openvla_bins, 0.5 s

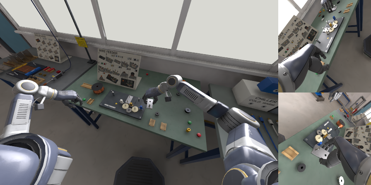R 78 71 662, 0 66 75, -98 -13 12, 34, tips 15 23 124, 23 72 125, 6 72 125, -10 43 56, -22 41 51. L -400 84 600, 0 66 75, -84 41 -35, 11, tips 14 -28 124, 15 -66 125, 6 -43 74, -10 -40 66, -21 -40 59. Base. Head 6 49. Camera 639, 0 -66 -75

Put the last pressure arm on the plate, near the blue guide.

69 101 160 127 147 150 51 128 128 128 128 128 128 128 128 128 128 128 128 128 128 128 128 128 128 128 128 128 31 128 128 128 128 128 128 128 128 128 128 128 128 128 128 128 128 128 128 128 128
